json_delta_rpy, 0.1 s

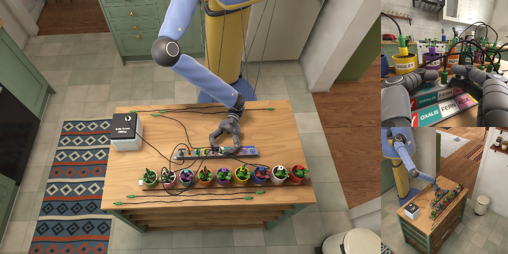R 796 -489 945, 72 -69 -7, -69 -73 -1, 24, tips 0 -24 158, 15 22 160, -15 24 160. Base. Camera 1235 -768 2071, -48 15 -87, 37 93 -4

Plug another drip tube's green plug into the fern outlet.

{"arm": {"position": {"x": -6.1, "y": 5.0, "z": 1.3}, "rotation": {"roll": 0.2, "pitch": 0.7, "yaw": 0.9}, "grip": 0.17}}
